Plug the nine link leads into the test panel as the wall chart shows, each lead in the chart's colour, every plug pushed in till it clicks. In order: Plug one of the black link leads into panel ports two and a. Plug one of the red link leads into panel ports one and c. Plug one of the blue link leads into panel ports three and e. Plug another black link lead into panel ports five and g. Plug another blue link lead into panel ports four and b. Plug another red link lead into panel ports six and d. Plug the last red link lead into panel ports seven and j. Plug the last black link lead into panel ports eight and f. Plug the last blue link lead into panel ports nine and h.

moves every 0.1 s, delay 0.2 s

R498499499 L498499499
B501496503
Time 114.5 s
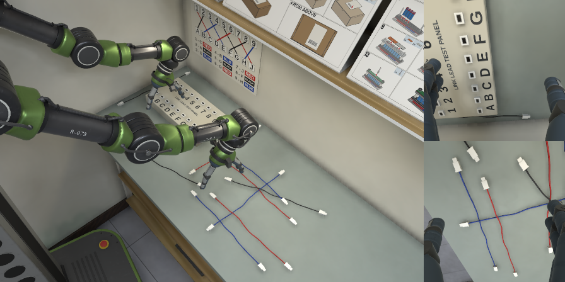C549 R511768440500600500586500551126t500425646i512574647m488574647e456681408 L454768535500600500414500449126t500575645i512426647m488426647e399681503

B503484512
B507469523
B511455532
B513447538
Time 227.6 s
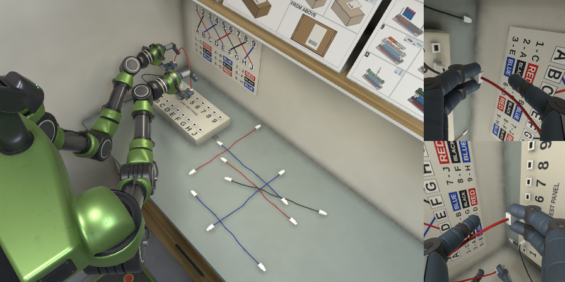C549 R482753540562558554458582461036t500473645i512526646m488526646e446741417 L461756588559559556541419542035t500527645i512475646m488475647e395766472

Ri500500501
L500501498
L500509500
L500517501500501500500
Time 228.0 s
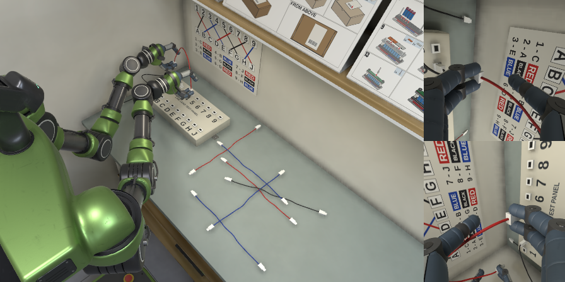C549 R482753540562558554458582461036t500473645i512526647m488526646e446741417 L461756589559559556541419542035t500527645i512475647m488475647e395766472

L499522502
Rm500499501 L499523502500501501500
L499523502m500499500
L499523502500501501500i500499500
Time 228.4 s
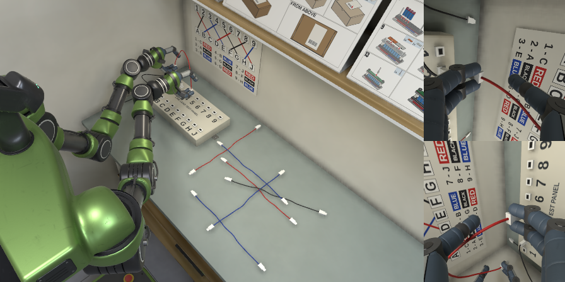C549 R482753540562558553458582461036t500473645i512526647m488526646e446741417 L461762589559559555542419542035t500527645i512475647m488475647e395766472

L499524502
Ri500500499 L499524502
Rm500500499 L500523502500501500500
L500521502m500501500
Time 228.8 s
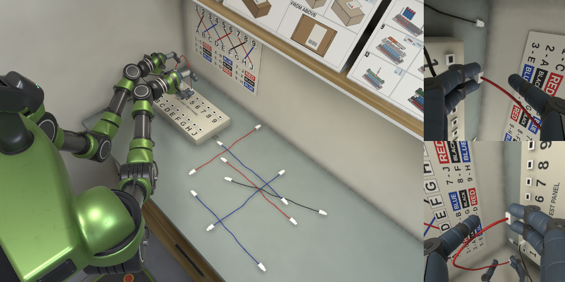C549 R482753540562558554458582461036t500473645i512526647m488526647e446741417 L461770590559559555543420541035t500527645i512474647m488474647e394767471

L500516501
L499511500i500500499
L500507498
L500504498
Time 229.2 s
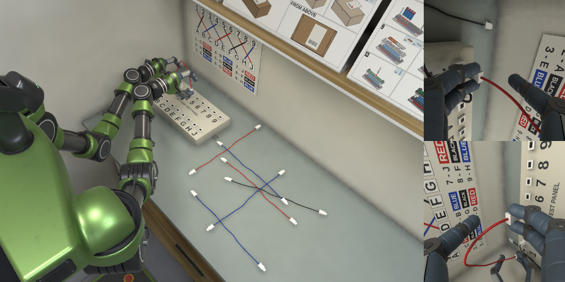C549 R482753540562558553458582461036t500473645i512526646m488526646e446741417 L461777592559559554543420541035t500527645i512474647m488474647e394766472

hold
Ri500500501
Li500501500
hold
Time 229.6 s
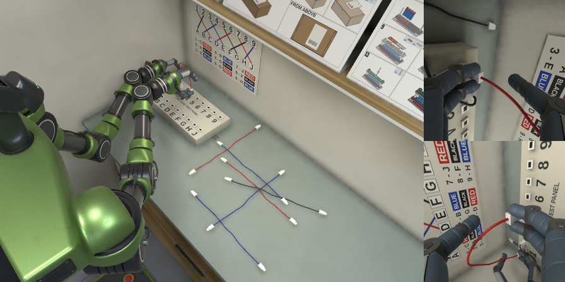C549 R482753540562558554458582461036t500473645i512526646m488526646e446741417 L461779591559559554543420541035t500527645i512474646m488475647e394767471

Li500501501
Li500500501
hold
L500499498
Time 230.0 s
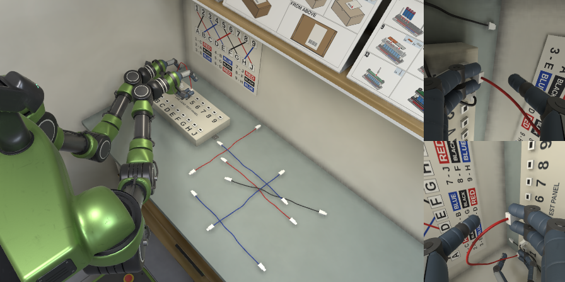C549 R482753540562558553458582461036t500473645i512526647m488526646e446741417 L461779591559559554543420541035t500527645i512475646m488475647e394767471

L500500498
L500501498
L500502498
Ri500500499 L500502499
L500503499
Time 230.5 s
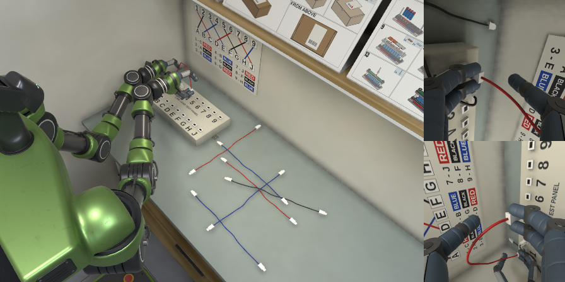C549 R482753540562558553458582461036t500473645i512526647m488526646e446741417 L461779591559559554543420541035t500527645i512475647m488475647e394767471

L499504498
Ri500501500 Li500499500
hold
L500501499m500497500
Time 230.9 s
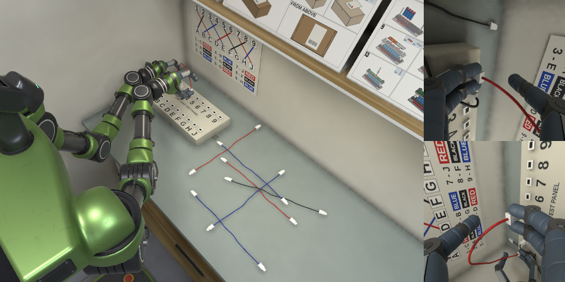C549 R482753540562558554458582461036t500473645i512526646m488526646e446741417 L461780591559559554543420541034t500527645i512476647m488476646e394767471

Li500497500
Li500496500
Rm500500501 Li500496501m500496501
Lt500486500
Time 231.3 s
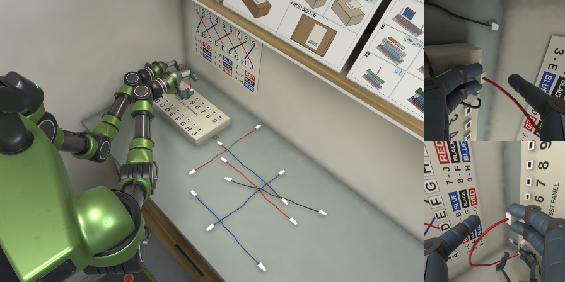C549 R482753540562558554458582461036t500473645i512526646m488526646e446740417 L460781591559559554543420541033t500527645i512477646m488477646e394767471

Ri500500501 Lt500477496
Lt500477495
Lt500480494
hold
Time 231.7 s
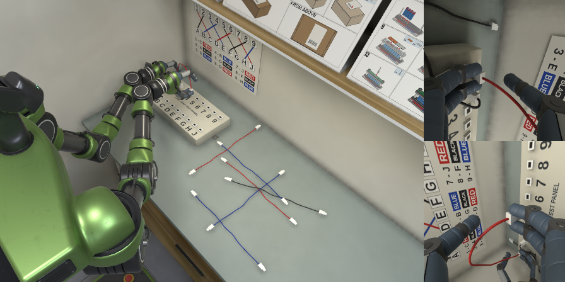C549 R482753540562558554458582461036t500473645i512527646m488526647e446740417 L460781591559559554543420541023t500516645i512476646m488477646e394767471

Rm500500499 Lt500493497
Li500498500
Li500499500
Ri500500499
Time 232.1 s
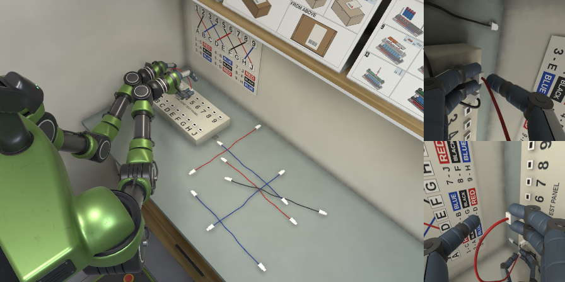C549 R482753540562558554458582461036t500473645i512526647m488526647e446740417 L460781591559559554543420541006t500498640i512475646m488476646e394767471

hold
hold
L500504499
L500507499
